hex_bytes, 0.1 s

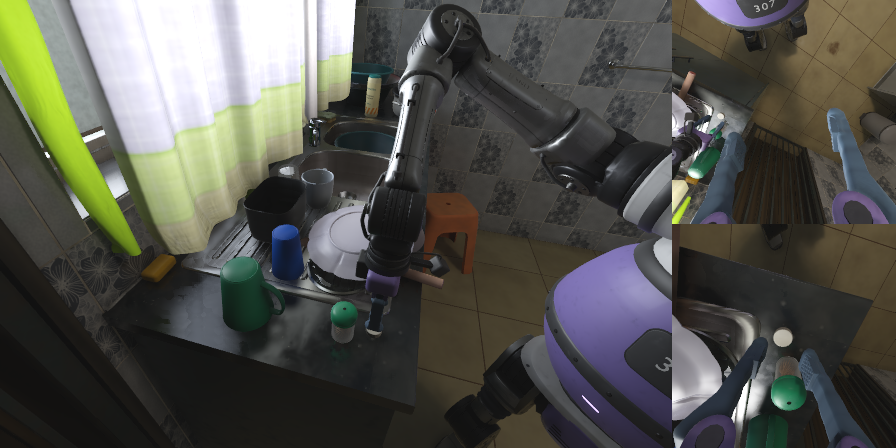R 91 449 344, 0 100 0, -28 0 -96, 41. L 302 155 110, 0 100 0, 50 0 -87, 100. Camera 510, 2 60 80, 100 -4 0

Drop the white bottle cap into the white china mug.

7F580087580080080096B800800800800800800000
